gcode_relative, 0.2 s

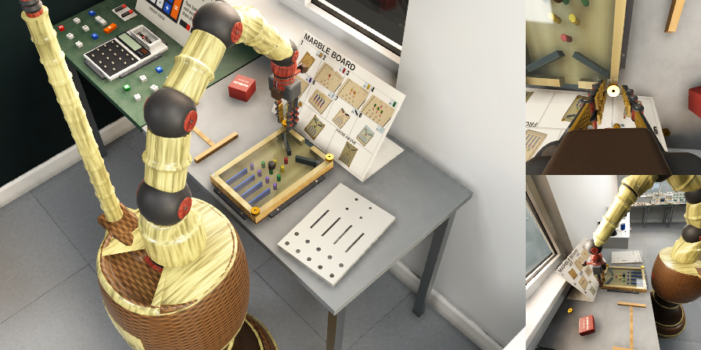R 605 162 68, 1 1 -100, -6 100 0, 33. Camera -386 -840 1499, 42 48 -77, 71 -70 -5

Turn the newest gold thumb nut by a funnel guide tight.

G91 G1 X0.0 Y0.0 Z0.0 A0.0 B0.0 C-0.2 S18.9
